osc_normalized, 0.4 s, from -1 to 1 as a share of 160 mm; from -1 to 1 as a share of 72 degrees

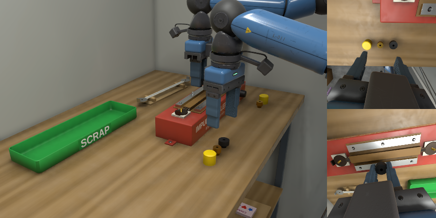R 547 40 114, 0 0 -100, -6 100 0, 25. L 394 213 102, 0 0 -100, -15 -99 0, 67. Camera 122 881 428, 50 -77 -40, -84 -54 -1

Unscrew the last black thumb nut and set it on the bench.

[-0.359, -0.306, 0.052, 0.002, -0.002, -0.476, 0.99, 0.345, -0.415, 0.058, 0.001, -0.001, -0.414, -0.93]
